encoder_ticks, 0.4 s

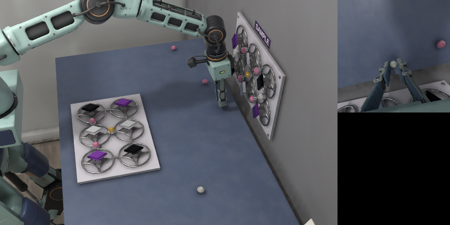R joints -17 72 -36 46 39 61 -12, 749 38 42, 14 0 -99, -1 100 0, 20. Torso joints 379. Base. Camera 339 -1037 1010, 15 73 -67, 98 -22 -1
1860,2872,1637,2576,2486,2746,1916,20,379,0,0,2048

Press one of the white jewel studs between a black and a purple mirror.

1767,2711,1615,2840,2486,2686,1847,18,381,0,0,2048
